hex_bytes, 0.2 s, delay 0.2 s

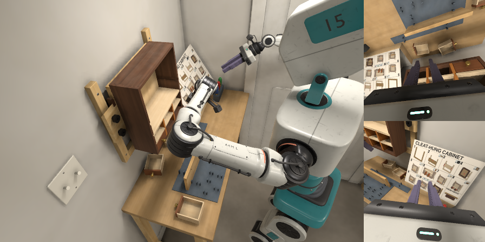R 156 731 1118, -85 53 -3, -3 0 100, 24. L -59 757 775, -37 89 28, -50 7 -87, 32. Base. Camera 1040, -8 70 71, 99 11 0

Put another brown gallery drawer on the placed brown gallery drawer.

800800800800800800D008568D08A1853749590C0D800800800
